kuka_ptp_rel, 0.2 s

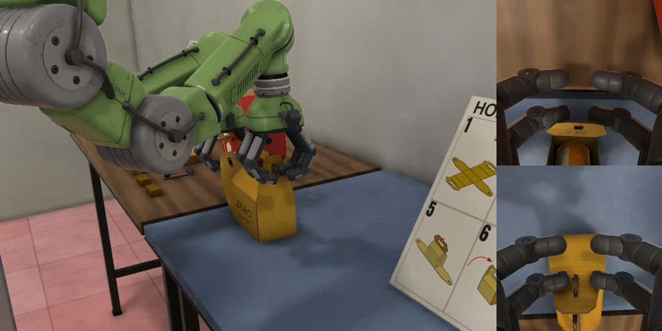R joints -24 -31 68 77 115 153 -31, 390 -59 121, 0 0 -100, -99 16 0, 18, tips 18 -17 130, 18 17 130, -18 17 130, -18 -17 131. L joints 2 -25 58 73 47 -135 -139, 439 224 65, 1 5 -100, 99 -12 1, 17, tips 18 17 131, 18 -16 130, -18 -15 130, -18 15 130. Torso joints 728. Base. Camera -110 -845 439, 47 83 -29, 86 -51 -8

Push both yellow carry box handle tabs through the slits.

L: PTP_REL {A1 -2.58, A2 -2.54, A3 6.12, A4 -1.15, A5 5.92, A6 -5.33, A7 4.75}
L: GRIP(18.3)
